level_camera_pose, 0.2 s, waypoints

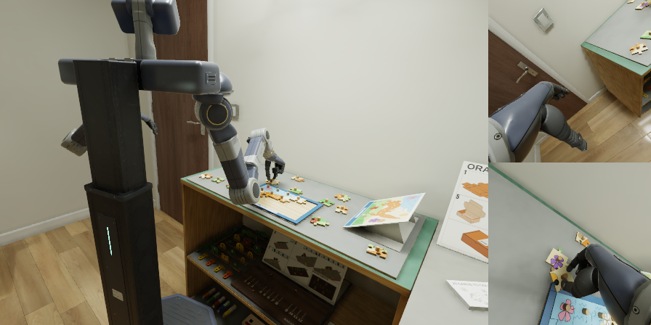R 151 466 1164, -4 100 -6, 79 7 60, 9, tips 15 30 125, 15 64 125, 6 44 74, -10 40 66, -21 39 59. L -518 325 1365, 3 100 2, -76 4 -64, 96, tips 15 12 123, 21 -106 124, 4 -106 125, -13 -107 122, -28 -104 102. Base. Camera 518, 1 32 95, 100 -4 0
R538617541496600494579507560009t500500500i500500500m500500500r500500500l500500500 L370581591503600502424504436096t500500500i500500500m500500500r500500500l500500500 B500500500

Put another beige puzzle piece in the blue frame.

R538618541496600494579507560003t500506500i500496500m500500499
